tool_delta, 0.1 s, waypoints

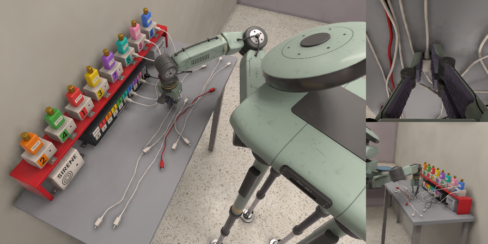R -45 871 752, 7 99 14, -89 0 46, 13. Base. Camera 894, 0 80 60, 100 0 0

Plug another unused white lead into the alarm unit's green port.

R497500480500500501487 B500501500
